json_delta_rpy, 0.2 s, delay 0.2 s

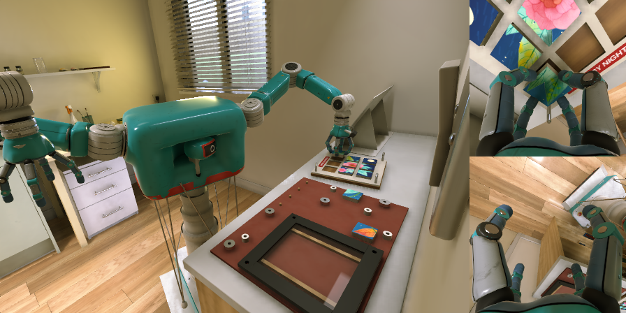R 272 -410 233, 0 0 -100, 0 100 0, 120, tips 0 -67 123, 66 0 123, 0 66 123, -66 0 123. L 248 606 50, 0 0 -100, 43 -90 0, 45, tips 0 29 123, 29 0 123, 0 -30 123, -29 0 123. Base. Camera 899 -249 472, -82 42 -38, 49 87 -8

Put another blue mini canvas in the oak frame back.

{"left": {"position": {"x": 0.4, "y": -1.2, "z": -7.8}, "rotation": {"roll": 0.0, "pitch": 0.0, "yaw": -0.3}, "grip": 0.24}}
